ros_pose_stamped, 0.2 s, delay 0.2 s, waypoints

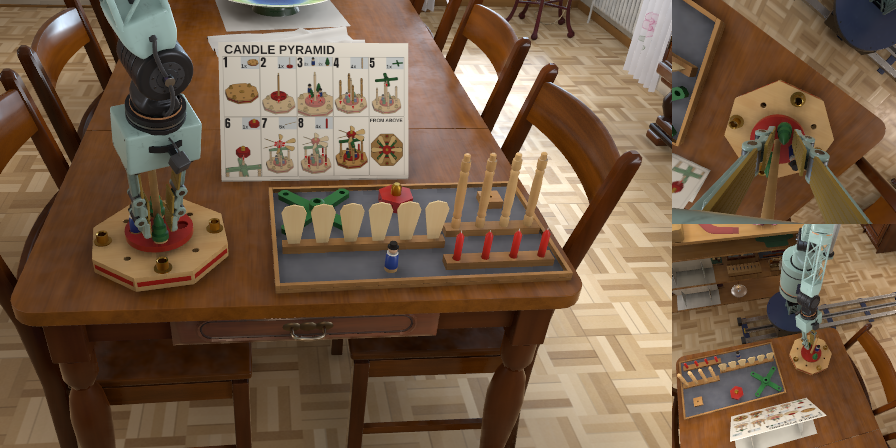R 659 -166 855, 24 11 -96, -43 91 0, 35. Base. Camera -358 -345 1544, 82 -11 -57, -11 -99 4
pose: {position: {x: 0.6586, y: -0.1659, z: 0.8554}, orientation: {x: -0.216, y: 0.967, z: 0.030, w: 0.130}}
gripper: {position: 0.0351}
base: {forward: 0.0000, left: 0.0000, turn_left: 0.000}

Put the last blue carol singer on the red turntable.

pose: {position: {x: 0.6555, y: -0.1667, z: 0.8679}, orientation: {x: -0.216, y: 0.967, z: 0.031, w: 0.130}}
gripper: {position: 0.0415}
base: {forward: 0.0001, left: -0.0007, turn_left: 0.000}
